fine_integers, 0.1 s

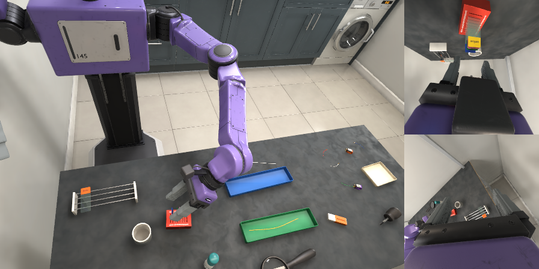R 594 -188 326, 68 7 -73, -32 -87 -38, 94. L 682 158 115, 13 -68 -73, 98 -2 19, 52. Camera 901 92 716, -57 27 -78, 26 96 13
59414,-18842,32552,-26283,6528,-10016,9400,68237,15817,11473,18161,16423,-5102,5178

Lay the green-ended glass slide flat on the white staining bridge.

59388,-18848,32572,-26281,6528,-10018,9400,68234,15917,10852,18152,16437,-5093,5178
